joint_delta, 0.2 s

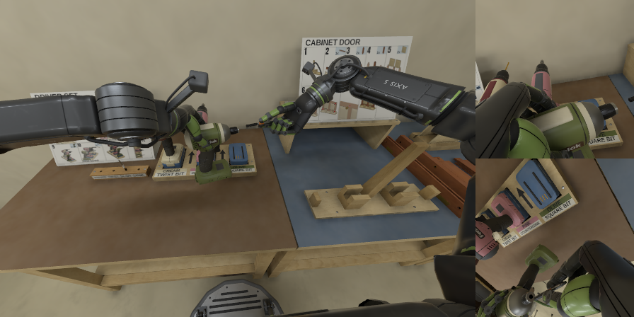R joints 106 51 -101 85 -34 73 -77, 488 -118 283, -21 97 -6, 10 -4 -99, 0, tips 16 39 125, 16 54 126, 7 44 67, -10 41 59, -22 41 54. L joints 108 41 -88 128 -119 77 -68, 455 43 269, 18 -43 -88, -97 -21 -10, 45, tips 15 -14 124, 21 -75 125, 5 -73 125, -12 -70 121, -27 -82 110. Torso joints 369. Base. Camera 104 -10 539, 70 -6 -71, -9 -100 0

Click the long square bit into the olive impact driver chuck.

R501500500502499499502500t501507498i501492498m500500500r500500500l501500501 L503503503501505501498485t505453483i499526493m501515494r500506499l500500500 B500465500
